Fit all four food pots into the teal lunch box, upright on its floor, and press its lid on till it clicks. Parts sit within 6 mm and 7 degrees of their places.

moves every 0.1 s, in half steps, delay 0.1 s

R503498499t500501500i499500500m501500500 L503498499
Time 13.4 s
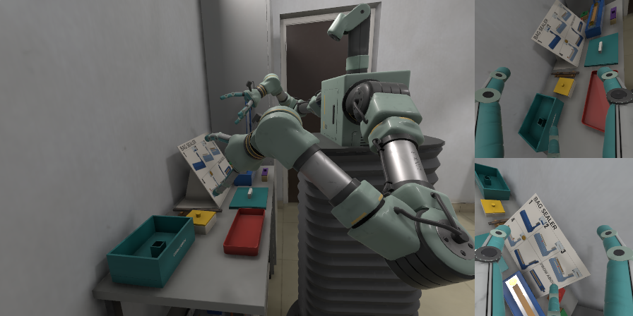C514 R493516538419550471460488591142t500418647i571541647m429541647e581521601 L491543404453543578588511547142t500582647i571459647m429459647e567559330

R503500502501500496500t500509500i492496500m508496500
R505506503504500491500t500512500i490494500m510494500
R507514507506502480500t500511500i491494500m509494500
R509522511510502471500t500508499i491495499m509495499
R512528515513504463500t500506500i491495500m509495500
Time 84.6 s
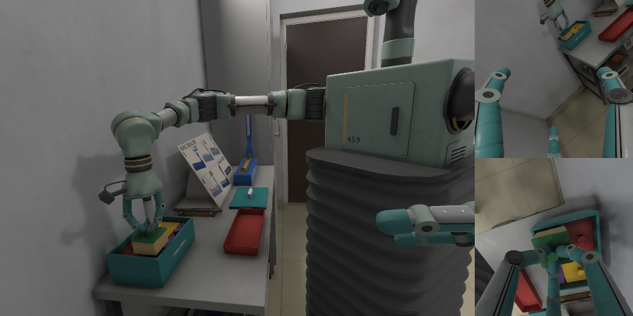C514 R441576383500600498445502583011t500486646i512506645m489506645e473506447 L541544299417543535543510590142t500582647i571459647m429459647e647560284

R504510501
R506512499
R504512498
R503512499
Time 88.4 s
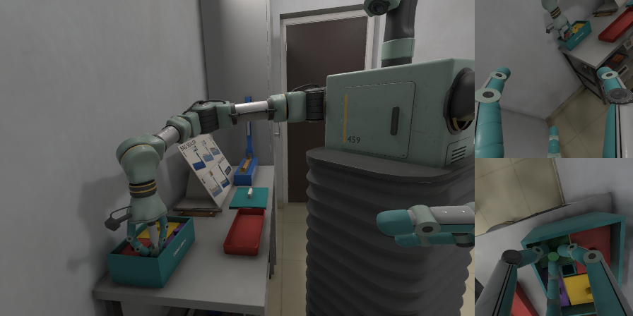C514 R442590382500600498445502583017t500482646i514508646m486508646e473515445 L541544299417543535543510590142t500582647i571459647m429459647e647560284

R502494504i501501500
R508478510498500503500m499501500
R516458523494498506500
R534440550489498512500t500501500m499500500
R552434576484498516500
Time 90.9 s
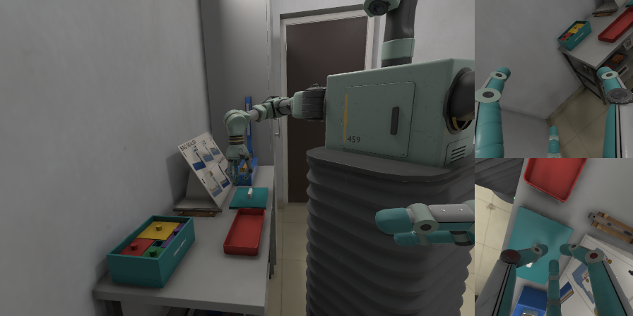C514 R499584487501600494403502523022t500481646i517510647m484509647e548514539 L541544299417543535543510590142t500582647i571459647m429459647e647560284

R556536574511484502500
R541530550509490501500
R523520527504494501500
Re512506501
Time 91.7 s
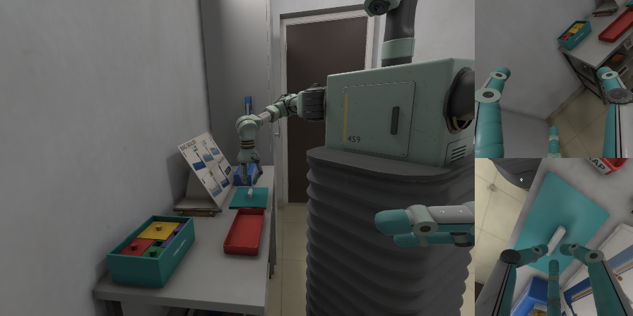C514 R507590498500600499401500515022t500481646i517510647m484509647e560513540 L541544299417543535543511590142t500582647i571459647m429459647e647560284

Rt500490500i508505500m492505500
Rt500484501i514508500m486508500
hold
Rt500493500
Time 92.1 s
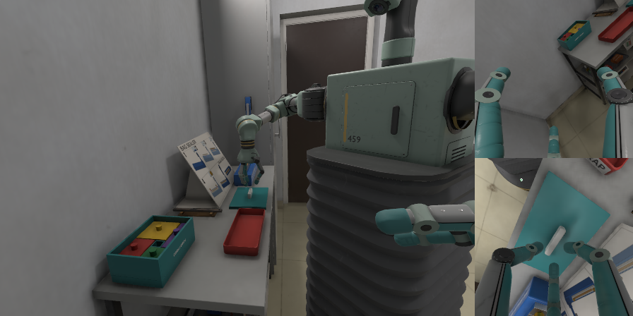C514 R507590498500600500401500515048t500467647i527516647m473516647e560513540 L541544299417543535543511590142t500582647i571459647m429459647e647560284

hold
hold
R501508498
R501522498
R499540497502502501500
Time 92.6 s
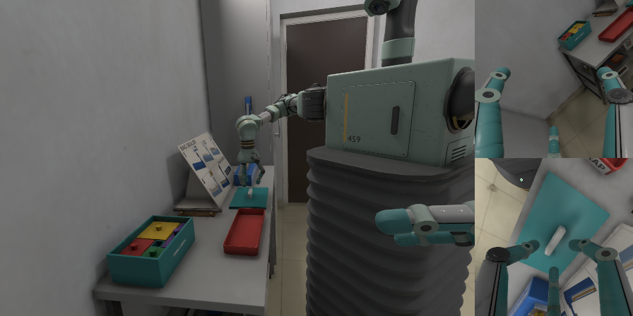C514 R507590498500600500401500515054t500465647i531518647m470518647e559513540 L541544299417543535543510590142t500582647i571459647m429459647e647560284

R499552497
R501552498
R503544499
R503530499
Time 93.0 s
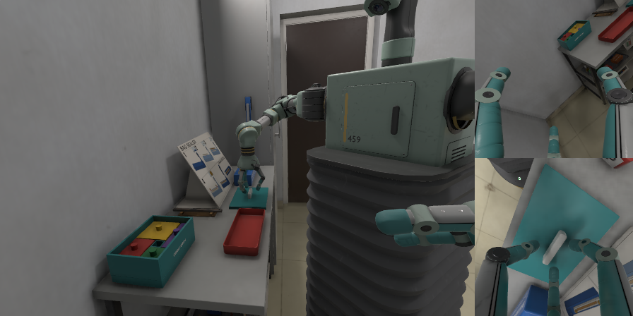C514 R506599497500600500401500516054t500465647i531518647m470518647e556515540 L541544299417543535543510590142t500582647i571459647m429459647e647560284

hold
hold
hold
Rt500503500i499499500m501499500
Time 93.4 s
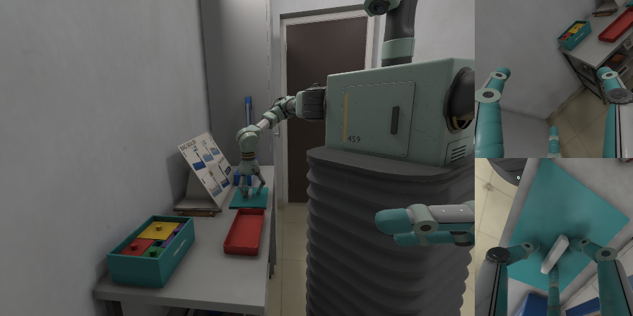C514 R507602497500600500401500516054t500465647i531518647m470518647e555515540 L541544299417543535543510590142t500582647i571459647m429459647e647560284

Rt500512503i489494500m510494501
hold
Rt500514501i489494500m511494500
Rt500516497i493496499m510494498
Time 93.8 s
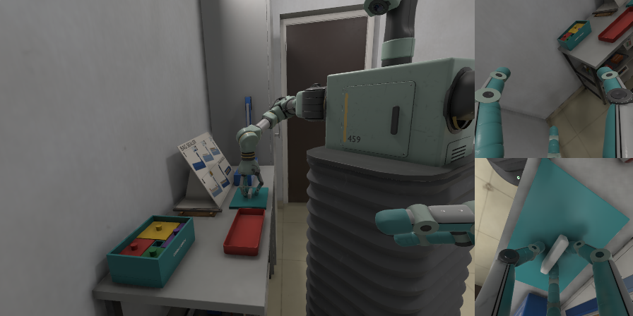C514 R506602497500600500401500516032t500478649i521513647m478513648e555515540 L541544299417543535543510590142t500582647i571459647m429459647e647560284

Rm506497499
Rt500508498m503498499
Rt500511497i496496499m504496499
Rt500515495i495494499m505494498
Rt500518493i493492498m506492497
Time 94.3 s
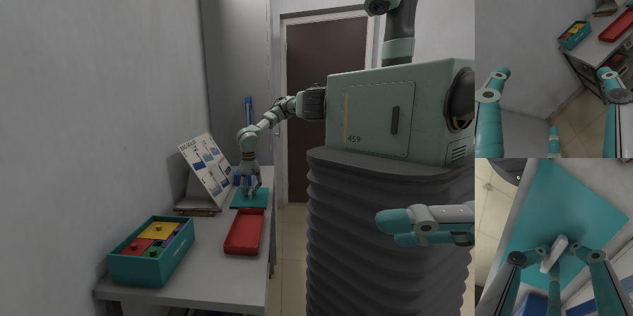C514 R507602497500600500401500516022t500486648i518512647m482512648e555515540 L541544299417543535543510590142t500582647i571459647m429459647e647560284

Rt500520490i492489496m507489495
Rt500521488i492486495m508486494
Rt500522485i491484493m509484492
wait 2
R500478500
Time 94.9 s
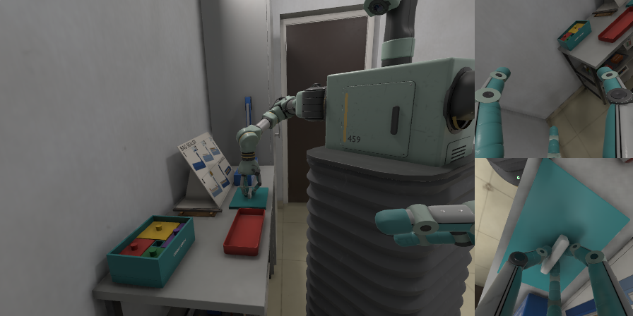C514 R507602497500600500401500516020t500488647i517512647m483512647e555516540 L541544299417543535543510590142t500582647i571459647m429459647e647560284

R497454498
R490422493
R478400485e492472502
R466388472e469478499
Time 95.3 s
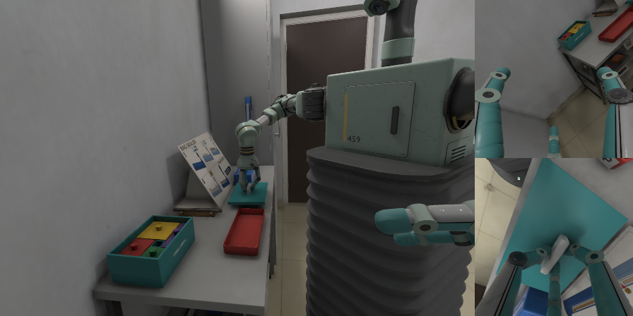C514 R505592496500600500401500516020t500488647i517512647m483512647e556512540 L541544299417543535543511590142t500582647i571459647m429459647e647560284

R453386456t500504499i500496499m501496500e444486494 Le498502499
R446396437t500506498i499494498m501494500e414494488
R444408419t500508497i499492496m502491499
R446426401t500512495i498489496m503489498
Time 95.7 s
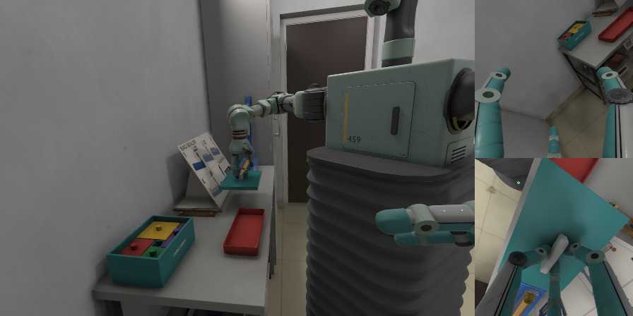C514 R496574487500600500401500516021t500486648i518511647m482511648e544510538 L541544299417543535543511590142t500582647i571459647m429459647e646560284

R451442390500502500500t500516493i497488496m505488497
R455456380t500520490i496487496m505487495
R459466376
R458476373499502502500
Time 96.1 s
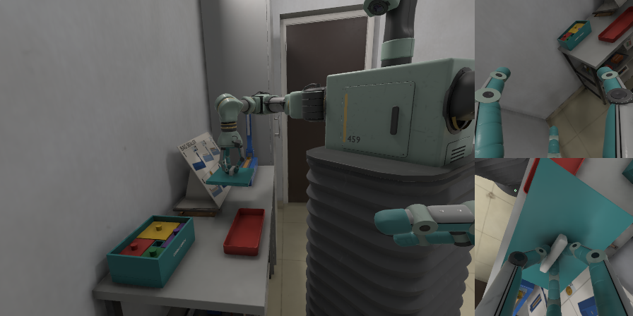C514 R488566468500600501401500517020t500486649i518510646m483510648e521510529 L541544299417543535543510590142t500582647i571459647m429459647e647560284

R455484373t500508496i498499501m501499498
R450490374t500511494i497499501m501498497
R443496377500502500500t500514492i496498501m502497497
R435502381t500516490i495494499m503493497e395498391 Le498500499
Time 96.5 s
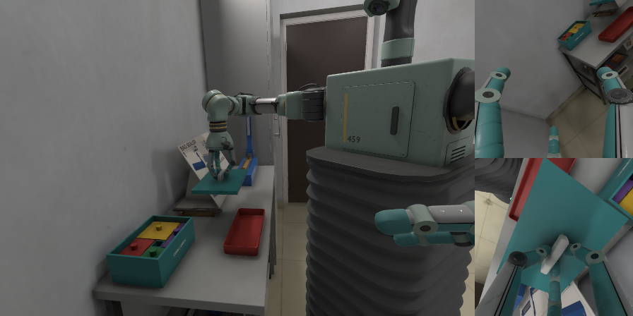C514 R479565446500600500402500518021t500488647i517514648m482513646e499510514 L541544299417543535543510590142t500582647i571459647m429459647e647560284

R430508385500504500500t500517490i495489497m504489497
R423512392t500517490i495484494m505485497
R418516396
R413520400
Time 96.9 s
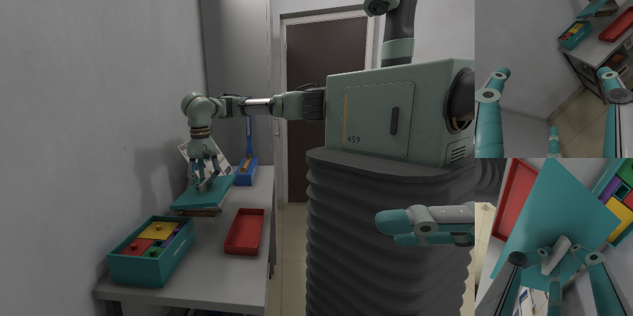C514 R466567428500600501402500519020t500489646i516514648m482512647e485510495 L541544299417543535543510590142t500582647i571459647m429459647e647560284

R411522404499502502500t500502501i501492497m503495499
R407524406t500504501i501489496m504493498
R406526410t500506500i501487495m505490497
R409530417t500512496i499488495m505489496
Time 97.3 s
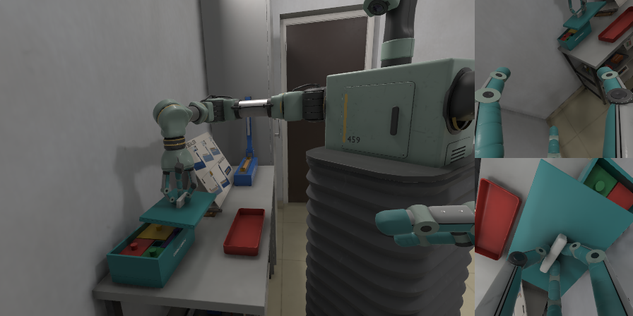C514 R451571411501600501402500520021t500484650i519508646m484511647e477512476 L541544299417543535543510590142t500582647i571459647m429459647e647560284

R417532427t500518492i497490497m504488496
R436532445t500523487i494492498m502487495
R455528463
R476518482
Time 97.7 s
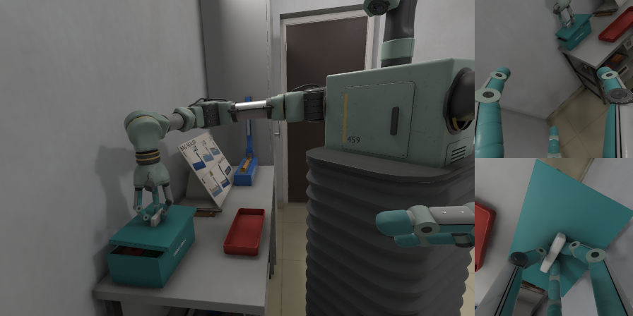C514 R439577400500600501402500520020t500486649i518510647m483511647e473514461 L541544299417543535543510590142t500582647i571459647m429459647e647560284

Rt500507496i498500500m500497500
Rt500509494i497498500m500496500
Rt500512492i497496500m500494500
Rt500515491i497492499m502491499
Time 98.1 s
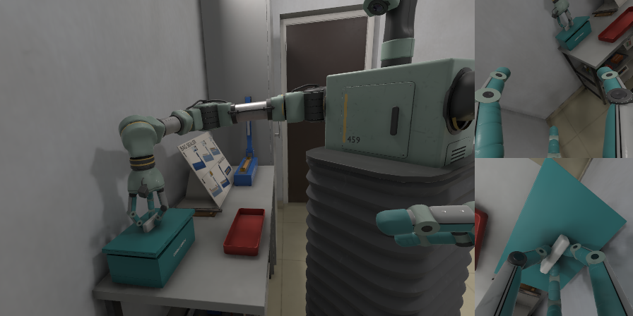C514 R437579399500600501402500520021t500487647i516514648m482512648e473515460 L541544299417543535543510590142t500582647i571459647m429459647e647560284

Rt500517490i498488497m504489497
R502500501499500502500t500519491i498485495m505487495
R503502502499498504500
R505506503498496506500
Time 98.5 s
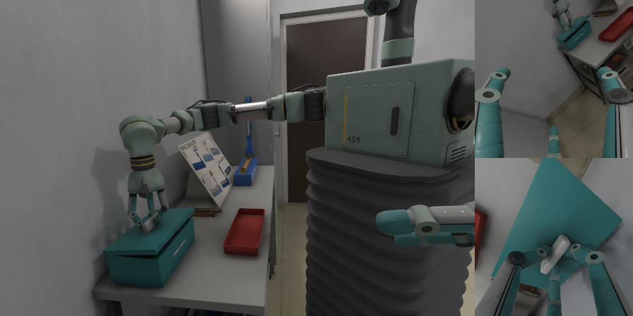C514 R437579399499600500402499520020t500488647i517512647m483512647e473515460 L541544299417543535543510590142t500582647i571459647m429459647e647560284

R504506505497494508500t500505499i500495498m501496498
R502508504498494506500t500507498i500493498m502495498
R501508503t500510497i500491498m502493497
R502510501t500515494i499490498m503491497
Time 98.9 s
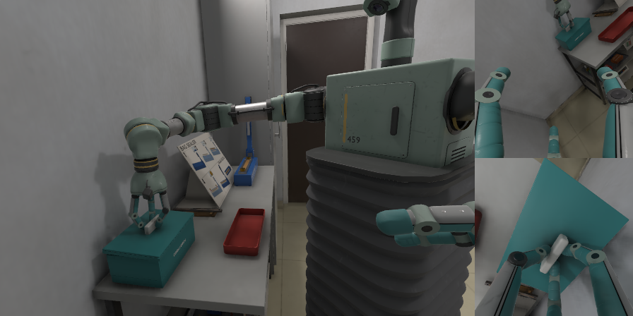C514 R437581399495600499402495517021t500486649i517511647m483511647e474516462 L541544299417543535543510590142t500582647i571459647m429459647e647560284

R503510502t500518492i498488498m503490497
R503510502t500520489i497486497m504488497
R503514502
R503516502
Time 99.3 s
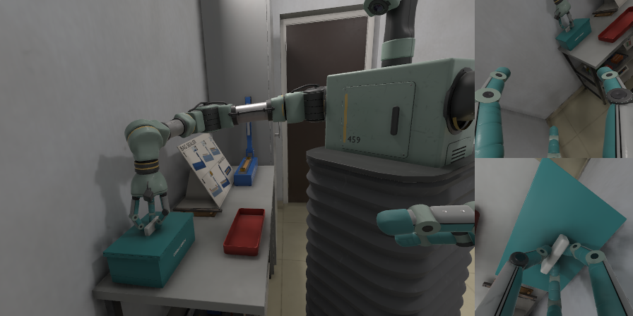C514 R437582399495600499402495517020t500488648i517512647m483512647e474517462 L541544299417543535543510590142t500582647i571459647m429459647e647560284

R501520503t500504497i499496498m501496499
R501524503t500506496i499493498m501493499
R502528504t500508495i499491497m501491498
R502528504t500511495i499488498m501488498
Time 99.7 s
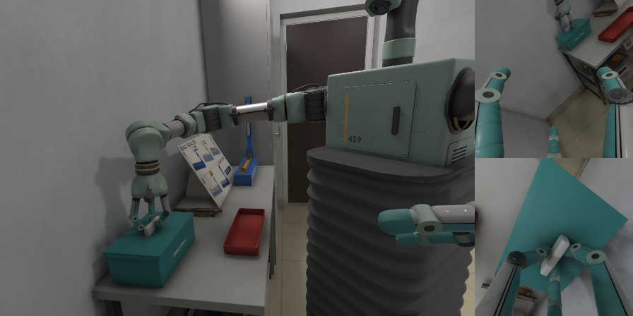C514 R437582399495600499402495517020t500487646i516512646m483512647e474517462 L542544299417542535543510590142t500582647i571459647m429459647e647560284

R499498502500500500500t500513495i499486498m501486497
R501498503t500515495i499483498m501484497
hold
hold
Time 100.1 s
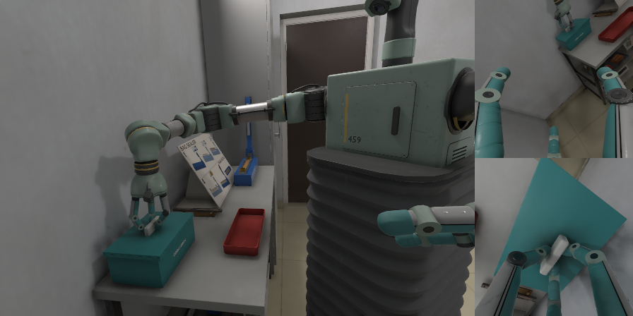C514 R437582399495600499402495517020t500486648i516510647m483510647e474517462 L541544299417543535543510590142t500582647i571459647m429459647e647560284

hold
hold
R505492503
R505482503
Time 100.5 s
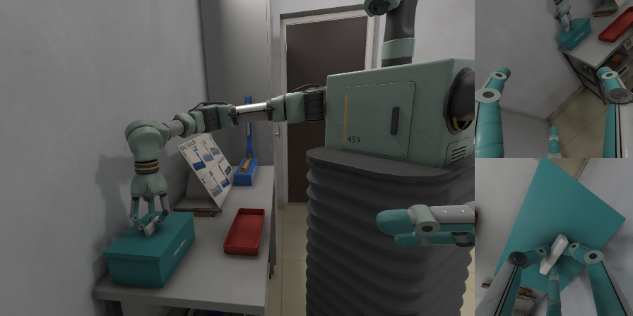C514 R437582399495600499402495517020t500486649i517510648m483510647e474517462 L541544299417543535543510590142t500582647i571459647m429459647e647560284

R503480502
hold
hold
R503494502
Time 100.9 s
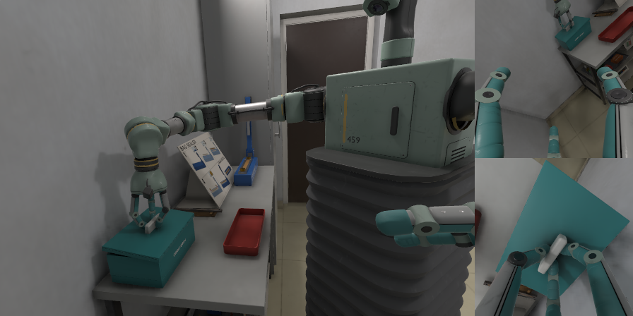C514 R437580399495600499402495517020t500484649i517509648m483509647e474515462 L541544299417543535543510590142t500582647i571459647m429459647e647560284

hold
hold
R501498503499500497500
R499498502499500494500
R498500503497500491500
